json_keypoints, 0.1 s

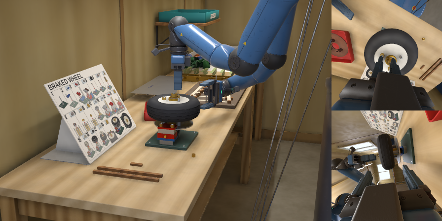R 388 -243 129, 41 91 0, 0 0 -100, 88. L 465 -70 208, 1 -1 -100, -14 99 -1, 23. Camera 179 1456 556, 21 -94 -28, -98 -21 -1
{"right": {"points": [339.3, -352.7, 129.0, 388.7, -243.4, 183.0, 388.3, -243.1, 75.2]}, "left": {"points": [464.5, -69.5, 327.9, 462.4, -48.9, 207.7, 468.3, -91.3, 208.0]}}

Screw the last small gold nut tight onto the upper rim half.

{"right": {"points": [339.5, -352.8, 129.1, 388.9, -243.5, 183.0, 388.5, -243.3, 75.3]}, "left": {"points": [446.3, -38.8, 328.8, 441.8, -22.9, 207.8, 462.9, -62.8, 210.2]}}
